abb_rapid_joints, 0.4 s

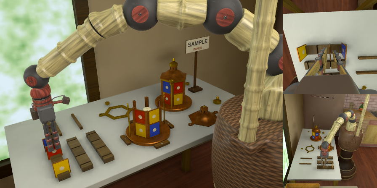R joints -54 55 20 49 0 55 -34, 489 635 854, 1 0 -100, 100 -2 1, 21. Torso joints 257. Base. Camera -402 743 1444, 78 -45 -43, -52 -86 -5
MoveAbsJ [-54.3,54.8,20.3,48.9,-0.4,55.4,-34.4], vmax, fine, tool0;
g_MoveTo 21.0;
Set_torso [257.0];
Set_base [0.0,0.0,0.0];

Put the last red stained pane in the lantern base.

MoveAbsJ [-54.3,54.8,20.4,48.9,-0.4,55.3,-34.3], vmax, fine, tool0;
g_MoveTo 0.0;
